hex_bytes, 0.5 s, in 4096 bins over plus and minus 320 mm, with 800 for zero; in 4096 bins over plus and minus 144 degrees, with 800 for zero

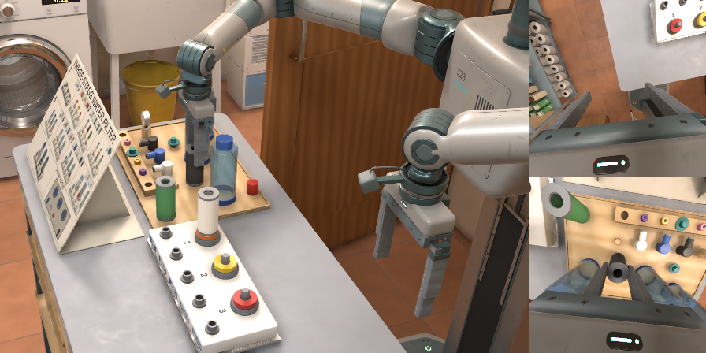R -107 1024 1563, 0 100 -1, -39 1 92, 44. L 265 803 902, 0 100 0, -34 0 94, 128. Base. Camera 1110, 3 57 82, 100 -6 0

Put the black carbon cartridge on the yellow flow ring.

85A7896DC800800800B777FF8027FF800800800000800800800
